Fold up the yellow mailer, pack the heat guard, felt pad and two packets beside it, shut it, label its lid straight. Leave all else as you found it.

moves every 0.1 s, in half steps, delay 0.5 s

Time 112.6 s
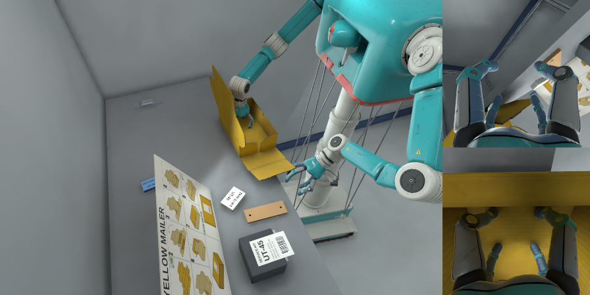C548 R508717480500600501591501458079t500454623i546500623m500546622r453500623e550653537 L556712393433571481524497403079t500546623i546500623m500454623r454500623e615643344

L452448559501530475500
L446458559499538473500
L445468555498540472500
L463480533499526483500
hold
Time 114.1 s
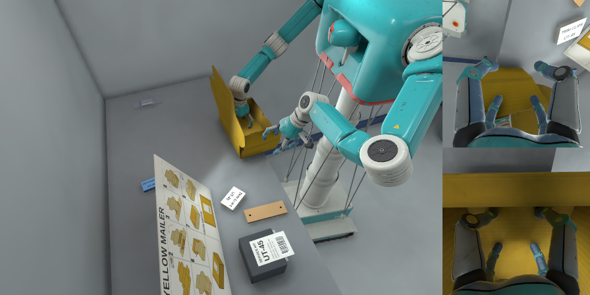C548 R508717479500600501591501458079t500454623i547500623m500546623r454500624e550653537 L538684418457590508483501401079t500546623i546500623m500454623r454500623e585623346

L482540547506500500500
L486552534
L491560516492500498500
L498564501475500493500m500498501
Ri491500501 L502562494458498486500
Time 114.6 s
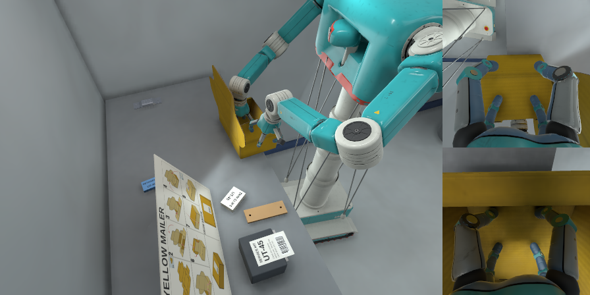C548 R508717479500600501591501458079t500454623i547500623m500546623r454500623e550653537 L528687431485595526457518412078t500546623i546500623m500455623r454500623e572618356

Rr496500501 L502554492453498482500
L500534492466500488500
L500514494m500503500
Lm500504500r501500500
hold
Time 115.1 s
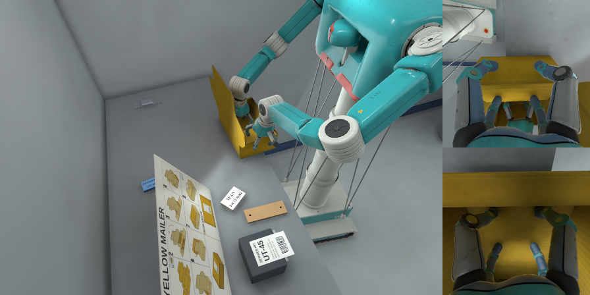C548 R508717479500600501591500458079t500454623i547500623m500546623r454500623e550653537 L526701437489598518457511410081t500546623i546500623m500452623r454500623e567626367

Rm500500499 Lm500505500
Lt500496500i496500500m500501500r500500499
L499502498t500495500i495500500m500499500r499500500
Rm500501500 L499504498t500495500r500500501
Rm500500501 L498506499t500495500i495500500r500500501
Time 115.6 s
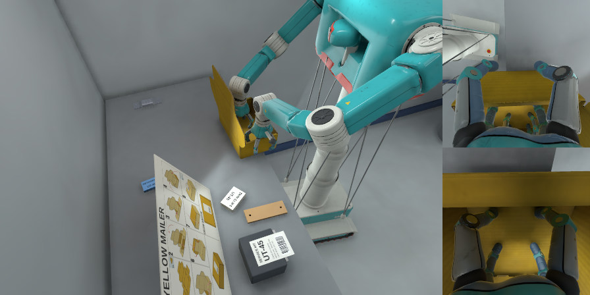C548 R508717479500600501591500458079t500454623i547500623m500546623r454500623e550653537 L526707436496600499458497409082t500546623i546500623m500451623r453500623e562627378

L498508499t500495500i495500500
L498508499t500495500i495500500r499500500
L498506499501500498500t500495500i495500500
L496506499t500494500i494500500
L496506499t500494500i494500500
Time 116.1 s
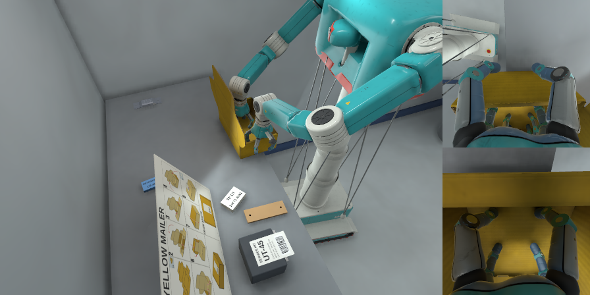C548 R508717480500600501591500458079t500454623i547500623m500546623r453500623e550653537 L526707436496600499458497409078t500541623i542500623m500450623r452500623e562627378

L499506498t500494500i494500500
L499506498t500494500i494500500
Ri491500501 L498506499t500494500i494500500
L498506499t500494500i494500500
L498506499499500498500t500494500i494500500
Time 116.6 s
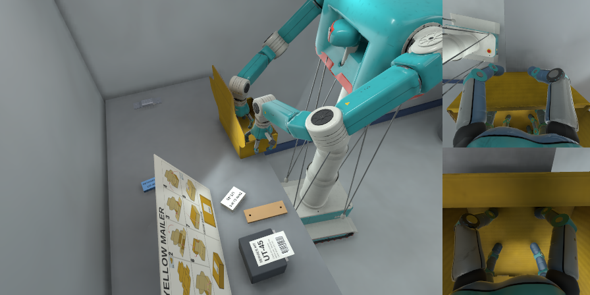C548 R508717480500600501591500458079t500454623i547500623m500546623r453500623e550653537 L526709436496600499458498409070t500533623i534500624m500449623r451500623e562628378

L498506499t500494500i494500500
L498506499t500494500i494500500
Lt500494500i494500500
L498504499t500494500i494500500
Lt500494499i494500499r500500499
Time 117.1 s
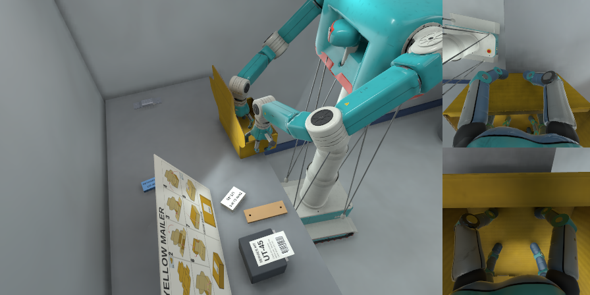C548 R508717480500600501591500458079t500454623i546500623m500546623r453500623e550653537 L526710436496600499458498409061t500523623i525500624m500449623r450500623e562629379

Lt500494500i493500499r500500499
L496502499t500495500i494500500r500500499
Rr497500501 Lt500501500i495500500r500500501
L498502499i495500500m500501500r500500501
L498504499t500501499i494500499
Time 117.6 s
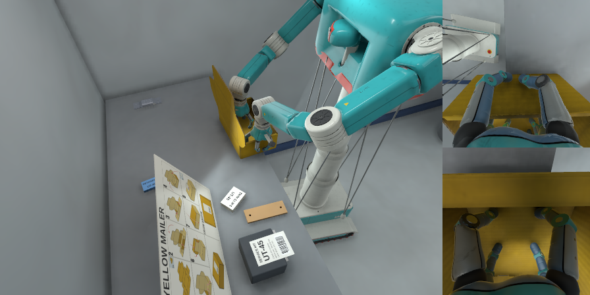C548 R508717480500600501591500458079t500454623i547500623m500546623r453500623e550653537 L526711436497600499458498409052t500514624i517500624m500449623r450500623e562630380

Rm500499500 Lt500485492i482500488m500521498r522500497
Lt500474482i467500471m500542489r543500488
L496500501t500469474i461500455m500553477r553500476
Lt500474477i464500461m500543482r543500481
Lm501530487r531500486
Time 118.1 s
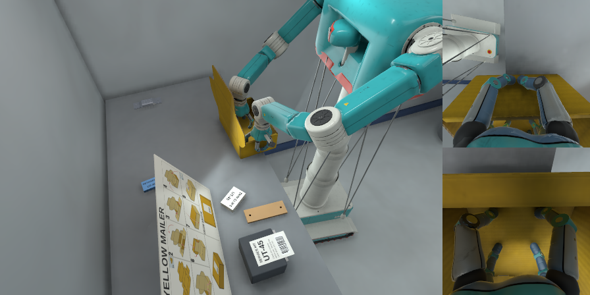C548 R508717480500600501591500458079t500454623i546500623m500546623r453500623e550653537 L526711436497600499458498409050t500512623i510500624m500449623r449500623e562630380

L497498503t500474477i465500460m501519492r520501491
L497498503m501520491r520501490
Lm501520491r521501490
Ri490500501 Lm501520490r521501489
Lt500479483i470500471m501516492r516501492
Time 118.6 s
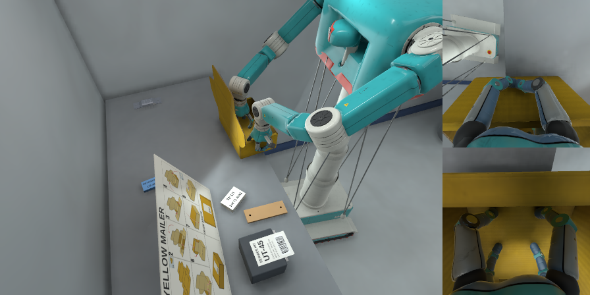C548 R508717479500600501591500458079t500454623i547500623m500546623r454500623e550653537 L526712436497600498458498409011t500504620i505500621m500480617r480500617e562630380

Lt500492495i488500492m500506498r506500498
Lt500501500i501500500m500499500r499500500
Lt500502500i502500500m500498500r498500500
Lt500503500i503500500m500497500r497500500
Lt500503499i503500499m500496500r496500500
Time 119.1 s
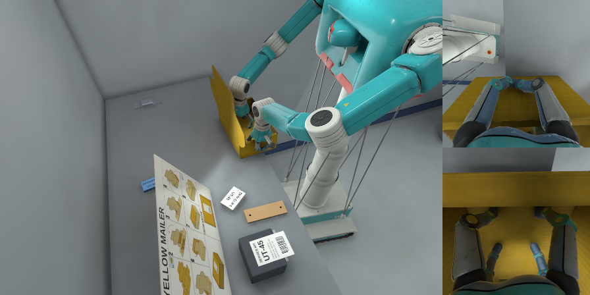C548 R508717479500600501591500458079t500454623i547500623m500546623r454500623e550653537 L526712436497600498458497409011t500505620i505500621m500480618r480500618e562630380

Lt500516501i516500500m500488503r488500503
Lt500519502i519500501m500488504
Lt500514501i515500501m500493503r493500503
Lt500504501i506500501m500499502r499500502
Li500500501m500503501r503500502
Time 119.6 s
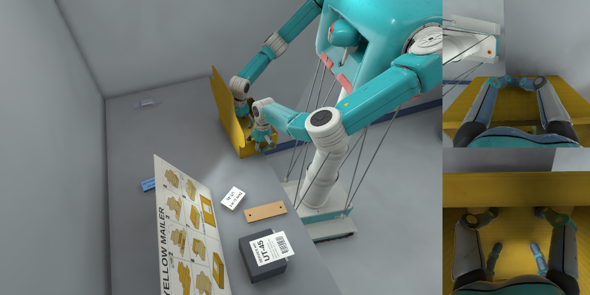C548 R508717479500600501591500458079t500454623i547500623m500546623r454500623e550653537 L526712436497600499458498409018t500509621i509500622m500477618r477500619e562630380

Lm500505501r505500501
Lm500506500r506500500
Lm500506500r505500500
L498496499
L498480499502500501500r502500500
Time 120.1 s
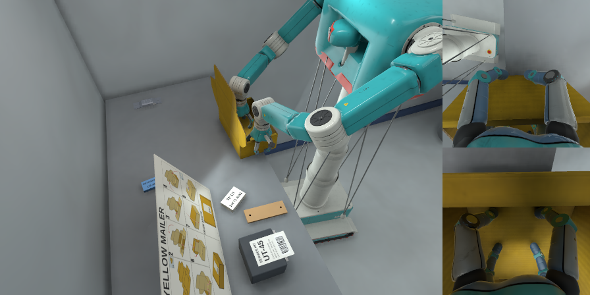C548 R508717479500600501591500458079t500454623i547500623m500546623r454500623e550653537 L526712436497600499458498409046t500526623i526500623m500467623r467500623e562630380

Rm500500499 L498462499505500504500
L498454499505500504500
L498452499503500503500
Rm500500501 L496448501501500502500
L496446501
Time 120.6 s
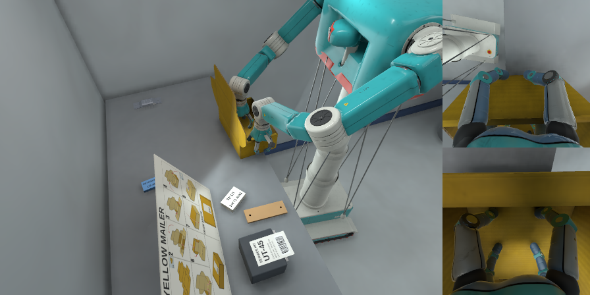C548 R508717479500600501591500458079t500454623i547500623m500546623r454500623e550653537 L526711436497600499458498409038t500525623i525500623m500474623r474500623e562630380

L496448501
L496452501
Ri489500501 L498470501
L496484501
hold
